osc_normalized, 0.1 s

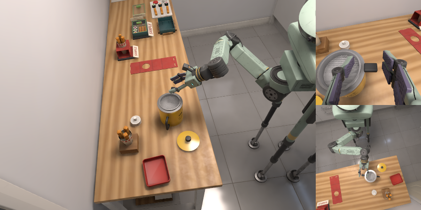R 763 69 182, 80 -13 -58, -16 -99 0, 61. Base. Camera 688 785 976, 14 -59 -79, -99 -8 -12

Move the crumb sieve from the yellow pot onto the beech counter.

[0.002, 0.005, -0.054, 0.000, 0.000, 0.000, -0.02, 0.000, 0.000, 0.000]
